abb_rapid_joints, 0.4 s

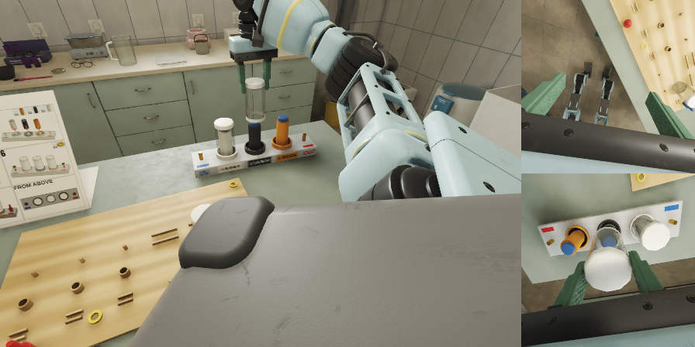R joints 137 83 -92 62 82 -111 -154, 376 -714 243, -1 1 -100, 75 66 0, 55. L joints 125 3 -67 84 -80 114 -94, 431 -34 318, 0 0 -100, 0 -100 0, 110. Torso joints 434. Base. Head -70 40. Camera 127 -80 505, 26 -72 -64, -94 -34 0
T_ROB_R: MoveAbsJ [137.1,82.7,-91.6,62.0,82.2,-111.2,-153.7], vmax, fine, tool0;
T_ROB_R: g_MoveTo 55.2;
T_ROB_L: MoveAbsJ [125.0,3.0,-67.4,84.2,-80.0,113.9,-94.4], vmax, fine, tool0;
T_ROB_L: g_MoveTo 110.0;
Set_torso [434.2];
Set_base [0.0,0.0,0.0];
Set_head [-70.0,39.8];

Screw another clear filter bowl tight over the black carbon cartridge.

T_ROB_R: MoveAbsJ [129.3,84.4,-93.5,63.4,85.5,-102.2,-153.1], vmax, fine, tool0;
T_ROB_R: g_MoveTo 45.7;
Set_base [-0.1,0.2,0.0];
Set_head [-69.9,39.9];
